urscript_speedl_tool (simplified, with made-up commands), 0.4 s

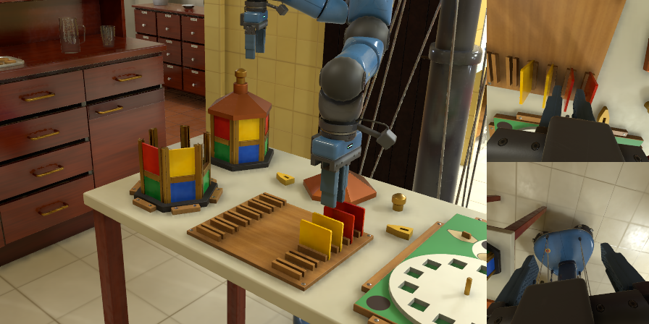R 41 321 1689, 0 100 0, 31 0 95, 94. L 171 441 914, 0 100 1, 64 -1 77, 20. Base. Camera 526, 0 38 93, 100 -1 0

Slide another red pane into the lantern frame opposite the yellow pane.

right: speedl(in_tool([0.000, 0.000, 0.000, 0.00, 0.00, 0.00]), a=5)
right: rq_move(0)
left: speedl(in_tool([-0.029, 0.007, 0.067, 0.02, 0.00, 0.05]), a=5)
left: rq_move(201)
set_base([0.000, 0.000, 0.000])
